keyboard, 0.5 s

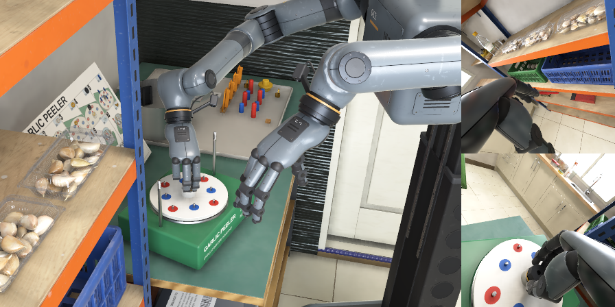R -69 830 1169, 0 100 0, 18 0 -98, 27, tips 17 25 124, 25 69 125, 6 68 125, -13 40 66. L 87 573 783, 0 100 1, 81 -1 59, 96, tips 17 13 122, 29 -106 123, 6 -107 125, -18 -107 121. Base. Camera 958, 2 54 84, 100 -3 0

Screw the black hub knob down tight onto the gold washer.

R> d1 f1 e6 x19 thumb 4 28 -11 index -1 -17 -5 middle 0 -12 -5 ring 0 0 -4
